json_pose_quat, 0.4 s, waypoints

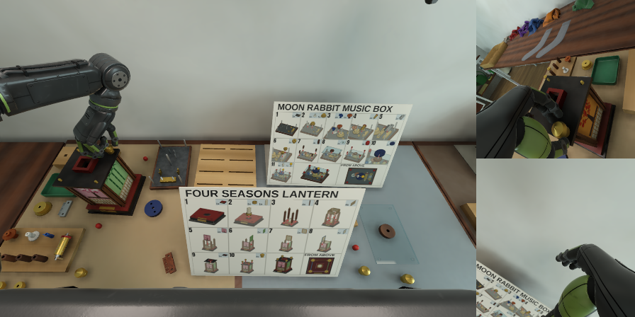R 530 -290 571, -1 0 -100, 100 0 -1, 96, tips 15 -12 123, 21 106 124, 4 106 125, -13 107 122, -28 104 102. L 458 378 218, 0 1 -100, 70 -72 -1, 31, tips 15 -25 124, 24 -71 126, 7 -70 125, -10 -40 66, -22 -39 59. Base. Head 0 55. Camera 96 0 682, 57 0 -82, 0 -100 0
{"right": {"position": [0.530, -0.290, 0.571], "rotation": [0.002, -0.707, -0.708, 0.002], "gripper": 0.096, "thumb": [0.015, -0.012, 0.123], "index": [0.021, 0.106, 0.124], "middle": [0.004, 0.106, 0.125], "ring": [-0.013, 0.107, 0.122], "little": [-0.028, 0.104, 0.102]}, "left": {"position": [0.458, 0.378, 0.218], "rotation": [0.004, -0.926, -0.377, 0.000], "gripper": 0.031, "thumb": [0.015, -0.025, 0.124], "index": [0.024, -0.071, 0.126], "middle": [0.007, -0.070, 0.125], "ring": [-0.010, -0.040, 0.066], "little": [-0.022, -0.039, 0.059]}, "base": [0.000, 0.000, 0.000], "head": [0.001, 0.960]}

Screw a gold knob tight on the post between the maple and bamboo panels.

{"right": {"rotation": [-0.002, -0.704, -0.710, 0.005]}, "left": {"position": [0.459, 0.378, 0.217], "rotation": [0.004, -0.927, -0.375, 0.001], "gripper": 0.033, "thumb": [0.015, -0.023, 0.124], "index": [0.024, -0.070, 0.125], "middle": [0.007, -0.071, 0.125], "ring": [-0.010, -0.040, 0.067], "little": [-0.021, -0.039, 0.059]}, "head": [-0.002, 0.958]}
